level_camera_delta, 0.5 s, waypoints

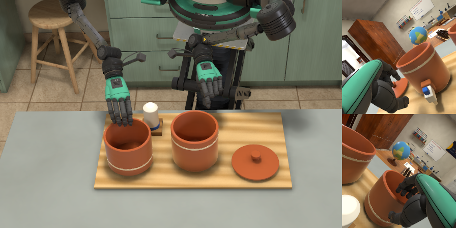R -198 1264 1330, 9 93 -37, 21 -38 -90, 45, tips 15 16 124, 21 77 126, 4 76 125, -13 77 121, -27 78 109. L 62 1268 1398, 7 83 -55, -14 56 82, 26, tips 15 -18 124, 15 -75 125, 7 -44 74, -10 -40 66, -22 -39 59. Base. Camera 1398, -3 68 73, 100 4 0

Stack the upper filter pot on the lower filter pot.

R500531499500500500483t500507500i500488500m500490500r500490500l500490500 L500500500500500500499t500499500i500499500m500500500r500499499l500500500 B500500500
